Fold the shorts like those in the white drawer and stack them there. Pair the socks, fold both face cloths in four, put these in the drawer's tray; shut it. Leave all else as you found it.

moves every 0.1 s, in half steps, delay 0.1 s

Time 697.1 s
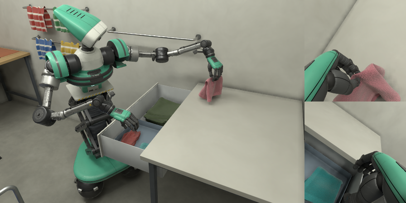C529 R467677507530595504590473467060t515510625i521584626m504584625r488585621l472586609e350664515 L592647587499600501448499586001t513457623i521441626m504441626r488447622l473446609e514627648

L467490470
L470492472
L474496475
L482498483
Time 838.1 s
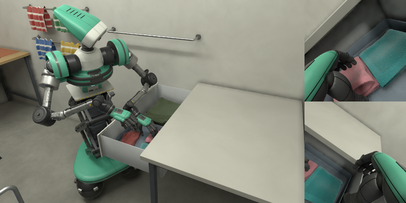C529 R467677507530595504590473467060t515510625i521584626m504584625r488585621l472586609e350664514 L489722542524596485419528552080t515501625i521406626m504406625r487405622l473406607e490672641

L508494517500498500500
L508494517
L508496517e513486512
L508496517
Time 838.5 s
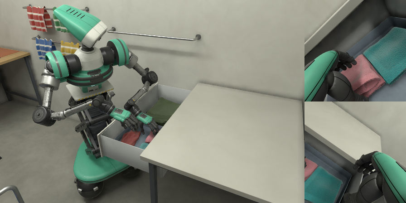C529 R467677507530595504590473467060t515510625i521584626m504584625r488585621l472586609e350664514 L491720546524596485419528551080t515501625i521406626m504406625r487405622l473406607e491670644

L510494516
L508496517
L508496517
L508496519
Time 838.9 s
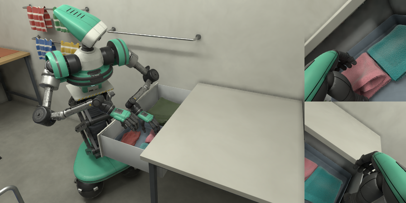C529 R467677507530595504590473467060t515510625i521584626m504584625r488585621l472586609e350664515 L493720549524596485419528551080t515501625i521406626m504406625r487405622l473406607e493668647

L510496518
L508498519
L508498519
L510498518
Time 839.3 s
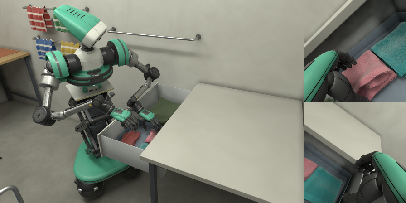C529 R467677507530595504590473467060t515510625i521584626m504584625r488585621l472586609e350664515 L495719554524596485419528551080t515501625i521406626m504406625r487405622l473406607e495664652

L510498516
L507498515
L505498513
hold
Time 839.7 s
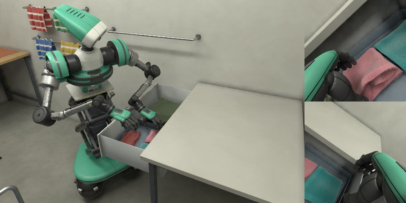C529 R467677507530595504590473467060t515510625i521584626m504584625r488585621l472586609e350664515 L496719557524596485419528551080t515501625i521406626m504406625r487405622l473406607e496662655

L500500502
hold
hold
L500502498
L499504496500498500500
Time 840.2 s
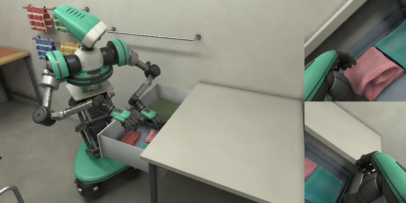C529 R467677507530595504590473467060t515510625i521584626m504584625r488585621l472586609e350664515 L496719557524596485419528551080t515501625i521406626m504406625r487405622l473406607e496662655

L497508495500496500500
L496510493500494500500
L498510492500494498500
L498510492500494498500
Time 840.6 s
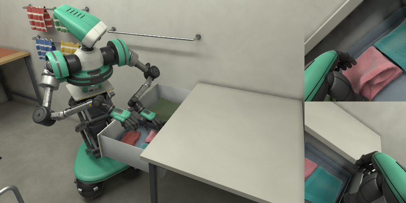C529 R467677507530595504590473467060t515510625i521584626m504584625r488585621l472586609e350664515 L496721556524596486417528548080t515501625i521406626m504406625r487405622l473406607e495664653

L500510492500494500500
L500510492500494500500
L503510493500494498500
L503508493498494498500
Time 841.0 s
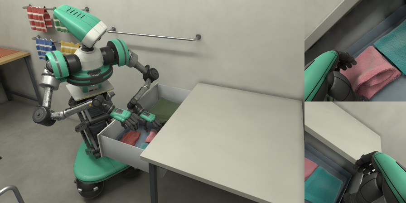C529 R467677507530595504590473467060t515510625i521584626m504584625r488585621l472586609e350664515 L496723554525596487415529545080t515501625i521406626m504406625r487405622l473406607e493667651

L503508493
L503508493500498500500
L505508493
L509508492
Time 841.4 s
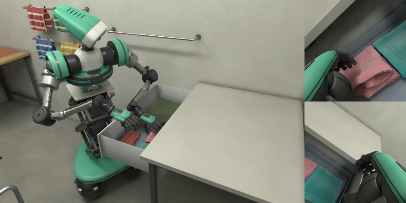C529 R467677507530595504590473467060t515510625i521584626m504584625r488585621l472586609e350664515 L497725552526596487414529542080t515501625i521406626m504406625r487405622l473406607e491669649

L509508492
L509506492
L511504496
L512500498
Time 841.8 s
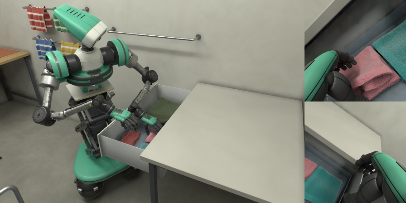C529 R467677507530595504590473467060t515510625i521584626m504584625r488585621l472586609e350664515 L499727551526596487414529542080t515501625i521406626m504406625r487405622l473406607e491670647

L513500501
L511500504
L509502506
L508500509
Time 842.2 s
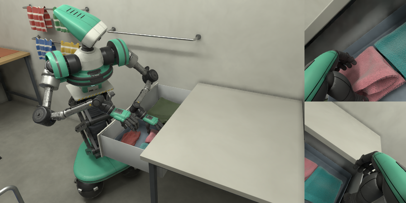C529 R467677507530595504590473467060t515510625i521584626m504584625r488585621l472586609e350664515 L501727551526596487414529542080t515501625i521406626m504406625r487405622l473406607e492669648

L506500509
L506498509e509490506
L506498511
L507500513
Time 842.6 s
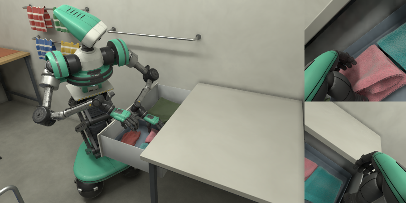C529 R467678507530595504590473467060t515510625i521584626m504584625r488585621l472586609e350664515 L503727553526596487414529542080t515501625i521406626m504406625r487405622l473406607e493667649

L504500511
L504498509
hold
hold
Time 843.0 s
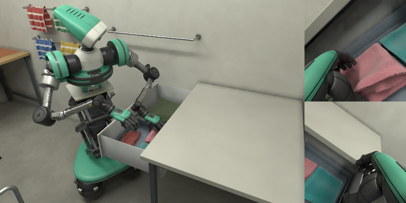C529 R467677507530595504590473467060t515510625i521584626m504584625r488585621l472586609e350664514 L504727555526596487414529542080t515501625i521406626m504406625r487405622l473406607e494666651

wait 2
L495500503
L491500506
L485500507
L481498508
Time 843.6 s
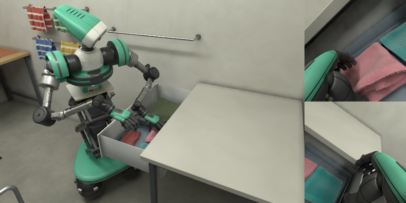C529 R467677507530595504590473467060t515510625i521584626m504584625r488585621l472586609e350664514 L503727556526596487414529542080t515501625i521406626m504406625r487405622l473406607e494666652

L481496506
L483496506500500502500
L484494503503500504500
L486488501504500507500
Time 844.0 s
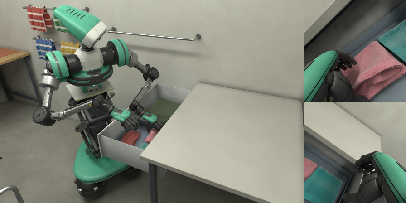C529 R467677507530595504590473467060t515510625i521584626m504584625r488585621l472586609e350664514 L499727557526596487414529542080t515501625i521406626m504406625r487405622l473406607e493666653

L487484499504500509500
L487482497504500509500t500499500i500501500m500501500r500502500l499499500
L489482494506500511500t500497500
L492482493506500511500t501490501i499505500m500503500r500504500l500502501
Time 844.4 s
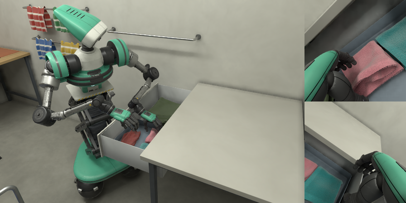C529 R467677507530595504590473467060t515510625i521584626m504584625r488585621l472586609e350664514 L496724557520597490413522543079t515501625i521406626m504406625r487405622l473406607e493666652

L493482495507500513500t500497500i500503500m500503500l500502501
L493482495507500515500t500496500i500503500r500503500l500503501
L495484495507500513500t500503499m500502500
L497488495504500509500t500498500i500502500m500502500
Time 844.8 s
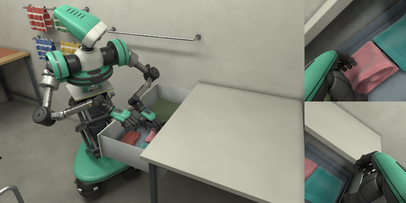C529 R467677507530595504590473467060t515510625i521584626m504584625r488585621l472586609e350664514 L494720556509599495411510544069t515494625i521411626m504409625r487410622l473408608e495665650

L498492498t500487500i500508500m500505500
Lt500501500i500499500m500501500
Lt500504499i500497500m500499500
hold
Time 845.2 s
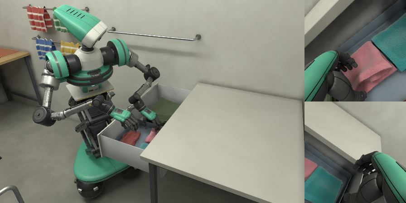C529 R467677507530595504590473467060t515510625i521584626m504584625r488585621l472586609e350664514 L493718556506600497411507544059t515488625i521415626m504413625r487410622l472409608e495665650

hold
Lt500501500
L500502500
L500504498
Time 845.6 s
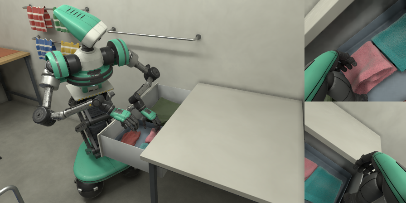C529 R467677507530595504590473467060t515510625i521584626m504584625r488585621l472586609e350664514 L493719556506600497411507544070t515496624i521411626m504411625r487410622l472409608e495665650

L497506496l500499500e502500491
L495508495500500502500
L494508493
L492508493
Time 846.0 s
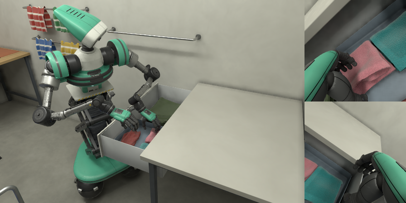C529 R467677507530595504590473467060t515510625i521584626m504584625r488585621l472586609e350664514 L493720555506600497410506544070t515496624i521411626m504411625r487410622l472408608e495666648

L493510495t500501500i500499500m500499500r500499500
L496512499502500502500
L496510499
L496510499
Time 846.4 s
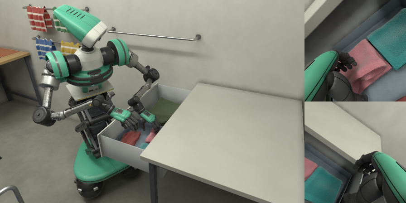C529 R467677507530595504590473467060t515510625i521584626m504584625r488585621l472586609e350664514 L491723554505600498410505544071t515496624i521410626m504410625r487409622l472408608e494667647

L496510499
L498512500
L498512502
L498510502
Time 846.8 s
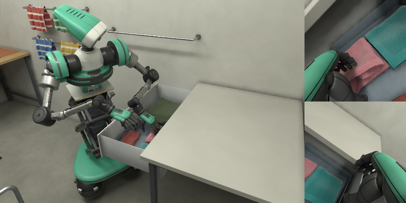C529 R467677507530595504590473467060t515510625i521584626m504584625r488585621l472586609e350664514 L491725554505600498410505544071t515496624i521410626m504410625r487409622l472408608e493668647

L498510500
L496512501
L496512503
L496512503
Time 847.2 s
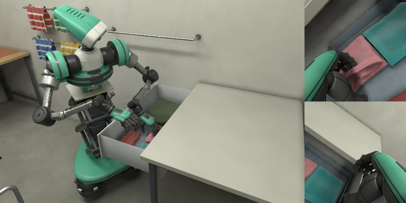C529 R467677507530595504590473467060t515510625i521584626m504584625r488585621l472586609e350664514 L490728554505600498410505544071t515496624i521410626m504410625r487409622l472408608e492669647

L498510500
L498508500
L498506500
hold
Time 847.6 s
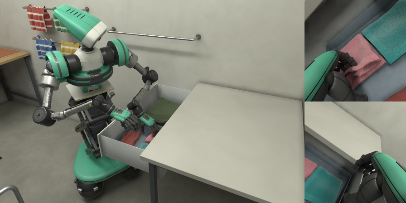C529 R467677507530595504590473467060t515510625i521584626m504584625r488585621l472586609e350664514 L490730554505600498410505544072t515496624i521410626m504410625r487409622l472408608e492669647

hold
hold
L500496502l500499500
L500490502t500501500i500499499m500499500r500499500
L502484500
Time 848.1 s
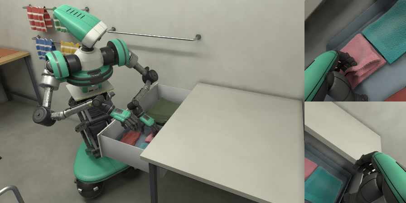C529 R467677507530595504590473467060t515510625i521584626m504584625r488585621l472586609e350664514 L490729555505600498410505544072t515496624i521410626m504409625r487409622l473408608e492669647

L502480500t500502500i500499500m500498500r500498500l500498499
L502478502498500498500m500499500r500499500
L502478502i500499500m500499500r500499500
L502480502500500498500i500499500
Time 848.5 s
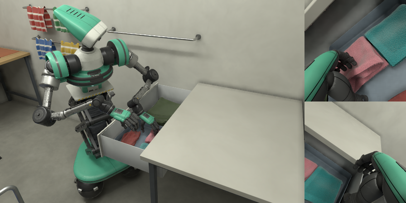C529 R467677507530595504590473467060t515510625i521584626m504584625r488585621l472586609e350664514 L490725555506600497410506544075t515498624i521408625m504408625r487408622l473409608e493668648

L504482501500502498500t500501500m500499500r500499500l499496499
L505484505497506496500
L506484507497510496500t500501500i500499500m500499500r500499500
L508484511499510496500t500501500
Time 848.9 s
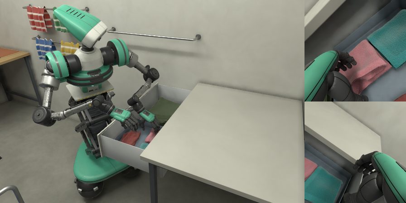C529 R467677507530595504590473467060t515510625i521584626m504584625r488585621l472586609e350664514 L492721556508600496412509547077t515499624i521407625m504407625r487407622l472405607e494666650

L510484510497510496500t500501500m500499500r500499500l500499500
L511486512497510496500
L511488514497508496500t500501500i500499500r500499500
L511490514499506496500
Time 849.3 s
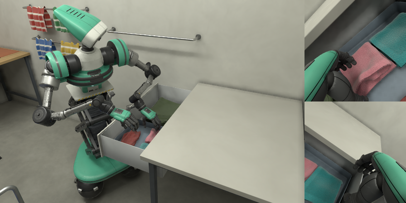C529 R467677507530595504590473467060t515510625i521584626m504584625r488585621l472586609e350664514 L494718557510599494416512553079t515500624i521407625m504406625r487406622l473405607e497662653

L508492511500506498500e513478512
Le509484506
hold
hold
